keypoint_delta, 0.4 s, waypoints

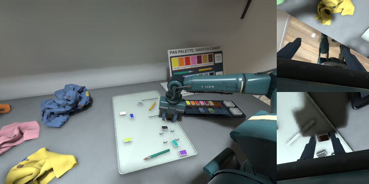R 154 462 405, 1 100 -1, 97 -1 -23, 40. L -309 199 28, 0 100 0, 87 0 50, 110. Base. Head -30 36. Camera 482, 0 59 81, 100 0 0

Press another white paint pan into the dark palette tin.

R500503500520499495480499505 L500500500
